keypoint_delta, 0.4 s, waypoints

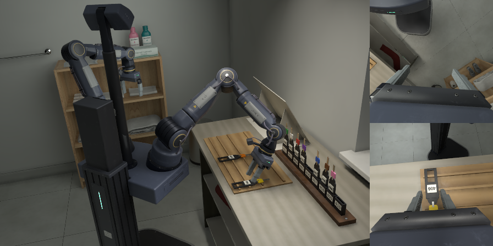R 220 901 1327, -48 87 -10, -20 0 98, 46. L -346 683 1899, 0 100 0, -84 0 54, 110. Base. Camera 955, -3 43 90, 100 8 0

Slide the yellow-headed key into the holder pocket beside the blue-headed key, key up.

R500527500499500502499499502 L500500500500500499500500499 B500500500
